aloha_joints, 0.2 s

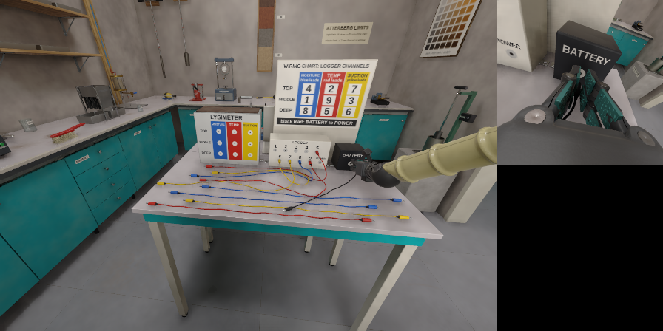R joints 140 33 9 102 -2 30 148, 950 -403 914, 94 -2 -33, -2 -100 1, 12. Torso joints 442. Base. Camera 142 8 1318, 88 9 -47, 10 -99 0
[2.448, 0.571, 0.161, 1.786, -0.035, 0.525, 2.584, 0.10, 0.442, 0.000, 0.000, 0.000]

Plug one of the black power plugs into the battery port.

[2.422, 0.563, 0.177, 1.741, -0.029, 0.503, 2.582, 0.00, 0.442, 0.000, 0.000, 0.000]
